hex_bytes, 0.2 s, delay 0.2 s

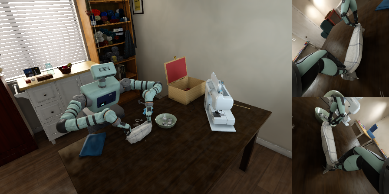R -197 752 878, 0 100 0, 100 0 -6, 0, tips 14 39 104, 16 50 105, 5 42 105. L -39 751 1012, 0 100 0, -4 0 100, 0, tips 13 -34 105, 17 -44 106, 4 -42 105. Base. Camera 845, -4 47 88, 100 8 0

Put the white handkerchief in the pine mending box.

84D78C84E8028027E4FEC80080080080080080080080080086F85984E800800800FEC800800800800800800800800800800800800
